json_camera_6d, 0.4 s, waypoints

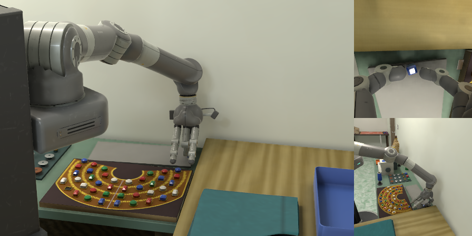R 44 122 2027, 3 98 21, -21 22 -95, 22, tips 0 -24 158, 30 125 157, 0 21 161, -30 125 157. Base. Camera 892, 2 -93 -37
{"arm": {"position": [0.044, 0.122, 2.027], "rotation": [0.977, 0.012, -0.215, -0.213, 0.216, -0.953], "gripper": 0.022, "thumb": [0.000, -0.024, 0.158], "index": [0.030, 0.125, 0.157], "middle": [0.000, 0.021, 0.161], "ring": [-0.030, 0.125, 0.157]}, "base": [0.000, 0.000, 0.000]}

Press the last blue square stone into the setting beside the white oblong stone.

{"arm": {"position": [0.044, 0.124, 2.029], "rotation": [0.978, 0.013, -0.207, -0.205, 0.220, -0.954], "gripper": 0.020, "thumb": [0.000, -0.022, 0.158], "index": [0.030, 0.124, 0.157], "middle": [0.000, 0.018, 0.161], "ring": [-0.030, 0.125, 0.156]}, "base": [0.000, 0.000, -0.001]}
